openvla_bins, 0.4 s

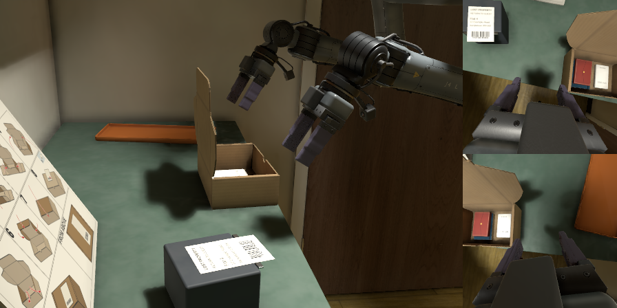R 20 -143 1266, -51 86 9, -38 -31 87, 76. L 125 -7 881, -54 82 18, -18 -32 93, 77. Base. Camera 1242, 2 -94 -33

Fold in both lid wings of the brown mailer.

128 128 128 128 128 128 206 128 128 128 128 128 128 208 130 150 115
